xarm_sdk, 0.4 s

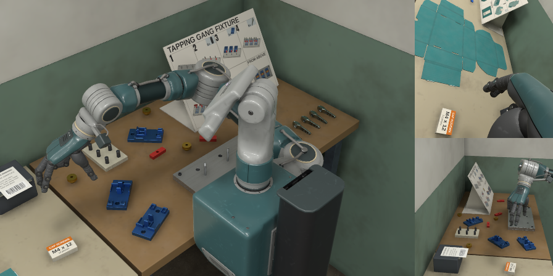R 444 220 241, 1 1 -100, 42 91 1, 96, tips 15 -12 123, 23 106 124, 6 106 125, -10 40 66, -21 38 60. Base. Camera -507 643 1159, 57 -53 -62, -68 -73 0
arm.set_servo_cartesian([444.5, 219.5, 241.3, 179.2, 0.0, 155.3])
arm.set_gripper_position(850)
arm.move_thumb(15.1, -12.3, 123.0)
arm.move_index(23.2, 105.6, 124.3)
arm.move_middle(5.9, 106.4, 125.3)
arm.move_ring(-10.2, 39.9, 66.2)
arm.move_little(-21.3, 38.5, 60.2)
base.move(0.0, 0.0, 0.0)

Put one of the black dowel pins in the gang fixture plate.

arm.set_servo_cartesian([458.5, 210.0, 235.0, 179.2, -0.1, 153.8])
arm.set_gripper_position(787)
arm.move_thumb(15.2, -3.8, 124.0)
arm.move_index(23.3, 94.0, 125.3)
arm.move_middle(5.9, 97.4, 125.3)
arm.move_ring(-10.0, 39.8, 66.7)
arm.move_little(-20.6, 38.7, 60.4)
